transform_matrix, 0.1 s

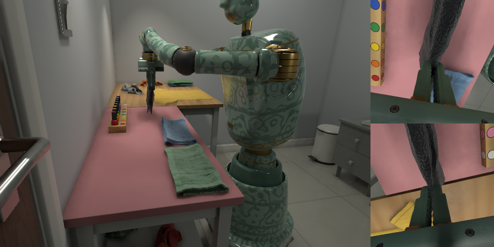R 504 -308 953, 0 1 -100, 100 -1 0, 5. L 509 -117 953, -1 1 -100, -100 0 1, 6. Base. Camera 582 927 1132, -21 -92 -32, -98 21 2
right matrix: 0.010 1.000 -0.001 0.504 1.000 -0.010 0.013 -0.308 0.013 -0.002 -1.000 0.953; gripper: 0.005
left matrix: -0.003 -1.000 -0.007 0.509 -1.000 0.003 0.005 -0.117 -0.005 0.007 -1.000 0.953; gripper: 0.006
base: 0.000 0.000 0.000

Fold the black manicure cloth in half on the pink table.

right matrix: 0.010 1.000 -0.002 0.506 1.000 -0.010 0.013 -0.309 0.013 -0.002 -1.000 0.960; gripper: 0.003
left matrix: -0.002 -1.000 -0.007 0.511 -1.000 0.002 0.007 -0.117 -0.007 0.007 -1.000 0.961; gripper: 0.007
